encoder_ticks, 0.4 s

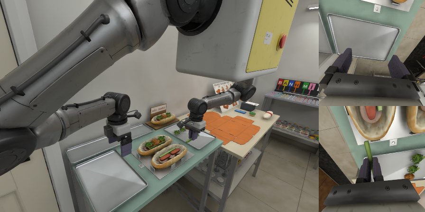R joints 10 41 -75 123 19 -85 -14, 183 -145 85, 0 0 -100, 100 1 0, 10. L joints 10 55 -57 131 36 -85 -26, 254 245 163, 0 -1 -100, -100 0 0, 94. Torso joints 606. Camera -201 462 514, 69 -63 -35, -66 -75 4
2157,2511,1192,3442,2265,1081,1886,10,2159,2679,1404,3536,2463,1077,1754,94,606

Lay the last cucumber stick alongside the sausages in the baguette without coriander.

2173,2335,1166,3364,2230,990,1921,8,2159,2679,1405,3536,2463,1077,1754,94,605
